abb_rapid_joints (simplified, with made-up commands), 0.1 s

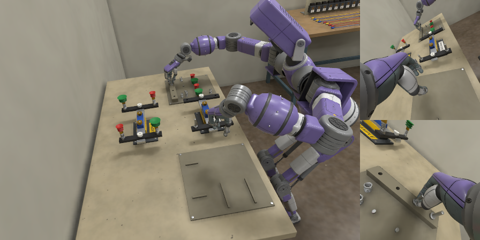R joints 122 65 -94 64 102 -47 -16, 639 -464 51, 7 1 -100, 98 17 7, 0, tips 15 37 125, 16 57 125, 7 44 70, -10 40 61. L joints 135 65 -81 94 118 -79 -35, 506 247 196, 0 0 -100, -38 93 0, 42, tips 15 -18 124, 24 -75 126, 6 -75 125, -10 -40 66. Torso joints 346. Base. Camera 706 982 825, -5 -80 -60, -99 13 -9
T_ROB_R: MoveAbsJ [122.4,65.0,-93.8,63.5,102.2,-46.8,-16.0], v10, fine, tool0;
T_ROB_R: g_MoveTo 0.0;
T_ROB_R: Set_thumb [15.0,37.0,124.6];
T_ROB_R: Set_index [15.9,57.3,125.5];
T_ROB_R: Set_middle [6.5,44.0,69.5];
T_ROB_R: Set_ring [-9.9,40.0,61.2];
T_ROB_L: MoveAbsJ [134.8,65.0,-81.4,94.4,118.5,-79.2,-35.2], v10, fine, tool0;
T_ROB_L: g_MoveTo 41.8;
T_ROB_L: Set_thumb [15.2,-18.4,124.4];
T_ROB_L: Set_index [24.2,-75.3,125.6];
T_ROB_L: Set_middle [6.2,-75.1,125.3];
T_ROB_L: Set_ring [-9.9,-40.1,65.7];
Set_torso [345.8];
Set_base [0.0,0.0,0.0];

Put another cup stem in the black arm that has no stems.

T_ROB_R: MoveAbsJ [123.1,65.1,-93.5,63.6,101.9,-47.7,-15.7], v30, fine, tool0;
T_ROB_R: Set_thumb [15.7,44.3,122.4];
T_ROB_R: Set_index [16.7,49.9,123.1];
T_ROB_R: Set_middle [6.5,43.9,67.1];
T_ROB_R: Set_ring [-9.9,39.9,59.5];
T_ROB_L: g_MoveTo 41.6;
T_ROB_L: Set_thumb [15.1,-18.6,124.3];
T_ROB_L: Set_index [24.2,-75.2,125.6];
T_ROB_L: Set_middle [6.1,-74.9,125.4];
T_ROB_L: Set_ring [-9.9,-39.9,65.7];
Set_base [-0.2,0.1,0.0];
